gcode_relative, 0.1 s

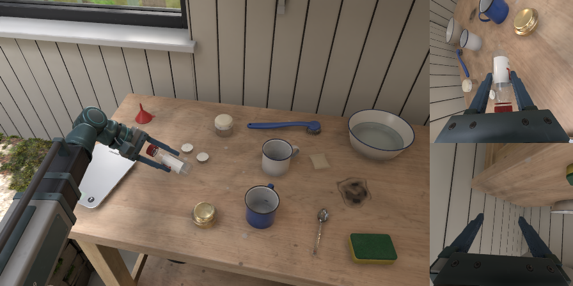R 808 -170 152, 90 0 -43, 0 100 0, 80. L 499 502 93, 66 -32 -68, -75 -27 -60, 41. Camera 298 -104 767, 35 62 -70, 85 -53 -4

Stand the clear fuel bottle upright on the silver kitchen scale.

T2 G91 G1 X-7.3 Y6.5 Z0.1 A3.7 B-1.3 C-1.7 S30.7
